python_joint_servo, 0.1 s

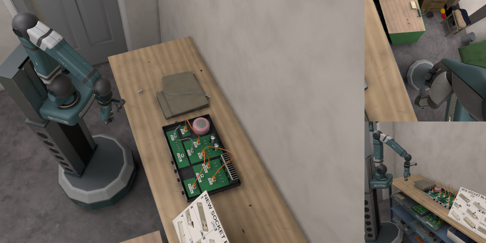R joints 11 -8 137 57 104, 347 -25 245, 17 56 -81, -39 -71 -58, 17, tips 17 24 106, 17 69 108, 7 43 74. Torso joints 649. Base. Camera 890 -706 1410, -16 53 -83, 96 30 0
arm.servo_j([0.190, -0.144, 2.392, 0.997, 1.811])
arm.gripper.move(0.017)
arm.move_thumb(0.017, 0.024, 0.106)
arm.move_index(0.017, 0.069, 0.108)
arm.move_middle(0.007, 0.043, 0.074)
torso.move(0.649)
base.move(0.000, 0.000, 0.000)

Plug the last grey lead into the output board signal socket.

arm.servo_j([0.022, -0.135, 2.394, 1.116, 1.874])
arm.move_thumb(0.017, 0.024, 0.107)
arm.move_index(0.017, 0.070, 0.108)
